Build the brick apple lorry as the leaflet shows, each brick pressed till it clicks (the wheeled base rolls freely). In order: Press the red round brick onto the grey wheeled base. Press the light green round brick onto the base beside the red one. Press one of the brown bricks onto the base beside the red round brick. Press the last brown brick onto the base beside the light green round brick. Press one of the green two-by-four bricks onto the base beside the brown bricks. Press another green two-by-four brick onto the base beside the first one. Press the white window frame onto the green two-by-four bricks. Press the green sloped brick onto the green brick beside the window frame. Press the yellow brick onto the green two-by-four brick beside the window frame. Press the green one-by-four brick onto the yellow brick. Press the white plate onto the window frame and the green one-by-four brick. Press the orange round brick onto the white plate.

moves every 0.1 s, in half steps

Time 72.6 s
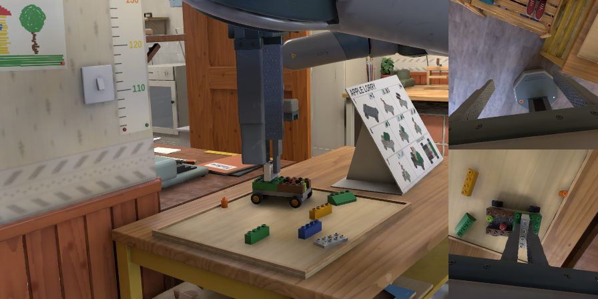C511 R530582579500600499411500545014e613501564 L513532409500600500525500597128e509484327

hold
hold
hold
R502500498
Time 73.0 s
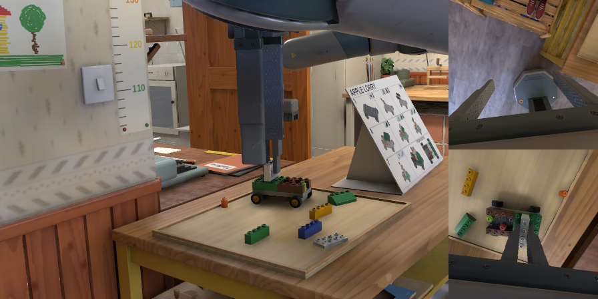C511 R530582579500600499411500545014e613500564 L513532409500600500525500597128e509484327

R502504496
R502510496
R502512498
R502520498500498500500
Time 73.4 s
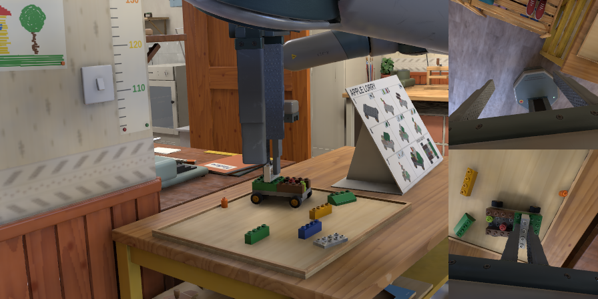C511 R530582579500600500411500545014e613500564 L514532409500600500525500597128e509484327

R502526498
R502522498
hold
hold
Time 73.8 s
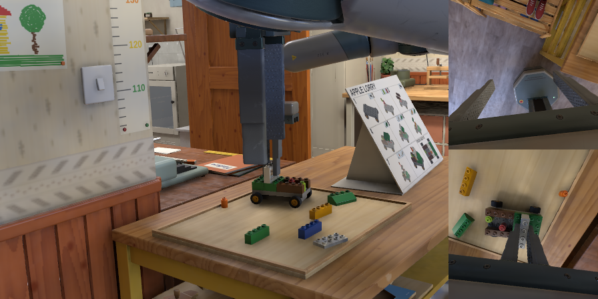C511 R530583579499600500410499544014e613500564 L514532409500600500525500597128e509484327

R504510498
R504502498
R504498498
R504498496500500498514
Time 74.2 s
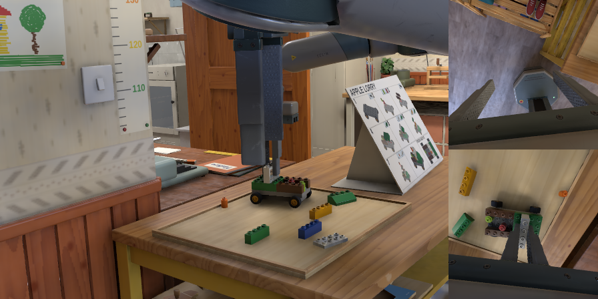C511 R530583579500600500410500544014e613500564 L513532409500600500525500597128e509484327

hold
hold
hold
R502494498
hold
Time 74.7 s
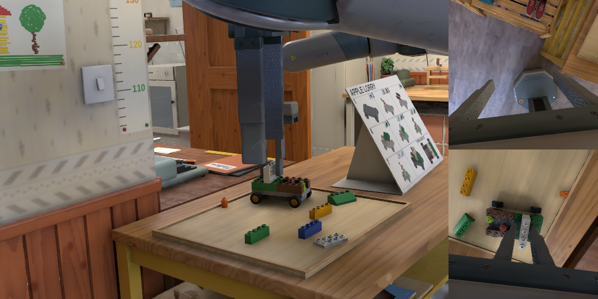C511 R530583579500600500410500544028e613500564 L513532409500600500525500597128e509484327

hold
hold
R502478498
R502454498
R502420498
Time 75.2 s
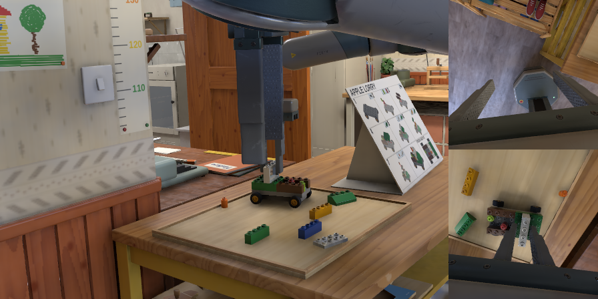C511 R530580579500600500410500544028e613499564 L513532409500600500525500597128e509484327

R506400496500498500503
R521400492500490500500
R541416487500478500509
R565444481500468500500
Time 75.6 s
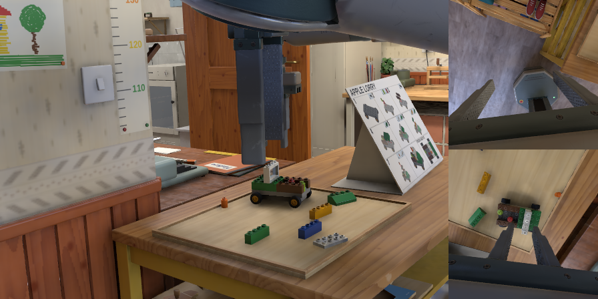C511 R533564579500600500408500540040e617495565 L513532409500600500525500597128e509484327

R582470476500460500510
R592486473500456500500
R594494473500454500509e585516511
R594500471500454498500
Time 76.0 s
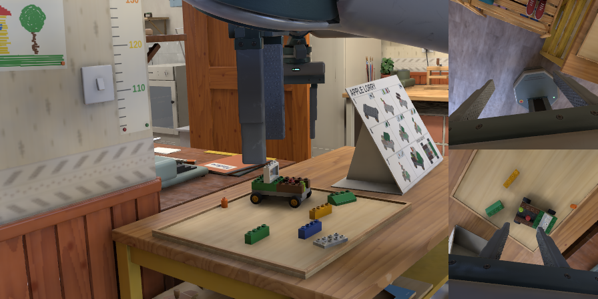C511 R545560575499600500402499519059e633497567 L514532409500600500525500597128e509484327

R592508471500454498510
R586524473500454498500
R578540476498454498509
R565560481498454498500
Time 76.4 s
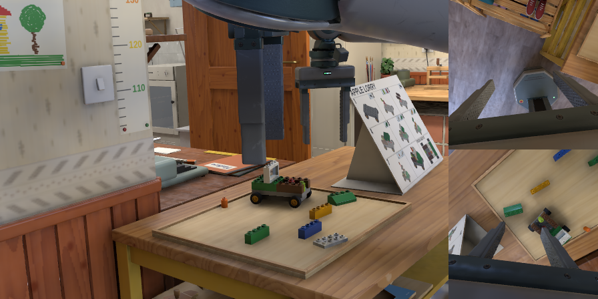C511 R563564570500600500401500487078e648503568 L513532409500600500525500597128e509484327

R551572484498456498500
R535578487500458500500
R523578492500460500500
R513570493500466500500
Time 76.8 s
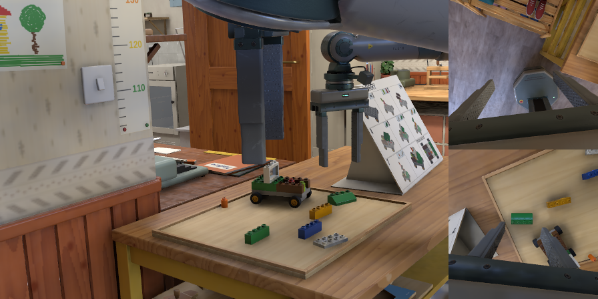C511 R570578568500600500408500461078e655508568 L513532409500600500525500597128e509484327

R508558497500474500500
R504538498
R502524498
R502510498
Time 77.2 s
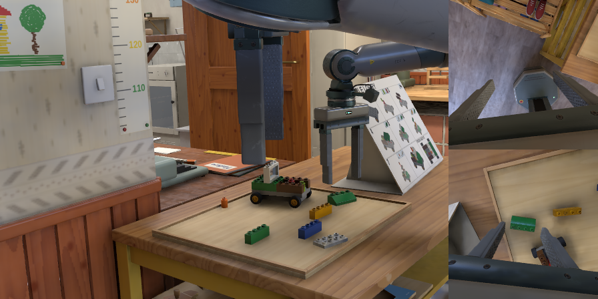C511 R570586568500600500413500451078e655509567 L513532409500600500525500597128e509484327

hold
hold
hold
R502514498
R502530498
